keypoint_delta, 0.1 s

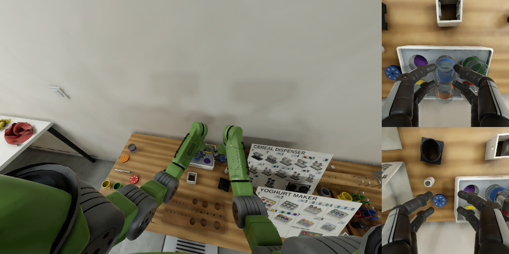R 198 737 361, 0 100 0, -98 0 20, 48, tips 18 -32 147, 18 32 146, -18 32 146, -18 -32 147. L 40 769 411, 0 100 0, -98 0 21, 31, tips 19 22 146, 18 -25 147, -18 -23 146, -18 22 146. Base. Camera 880, 0 77 64, 100 0 0

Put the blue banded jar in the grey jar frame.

R500500500496500501504500499t500500500i500500500m500500500r500499500 L499512500515500496486500503t500487496i500519494m500516494r500483494 B500500500
